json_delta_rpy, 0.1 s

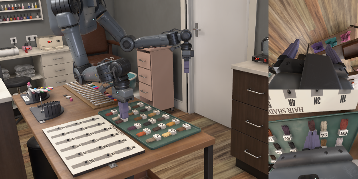R 334 -491 30, 0 0 -100, -70 71 0, 4. L 614 183 56, 0 0 -100, 0 -100 0, 94. Base. Camera 573 -1651 511, -15 94 -30, 99 14 -7

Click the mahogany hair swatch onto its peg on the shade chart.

{"right": {"position": {"x": 2.2, "y": -2.1, "z": 0.0}, "grip": 0.07}}
